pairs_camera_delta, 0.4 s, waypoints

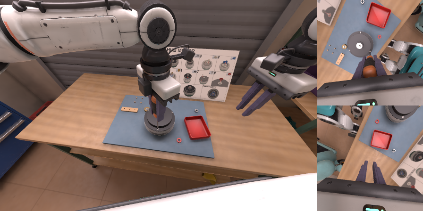R 311 15 385, -1 66 75, -22 -74 64, 20. L -6 31 378, 0 65 76, 57 63 -54, 29. Base. Head -8 49. Camera 510, 0 -66 -75

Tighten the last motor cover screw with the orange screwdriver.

R: position x=+0 y=+0 z=+0 | L: position x=+0 y=-1 z=+2 rotation rx=-0.1 ry=+35.7 rz=+41.3 grip=-29 | base forward=+0 left=+0 turn_left=+0.0
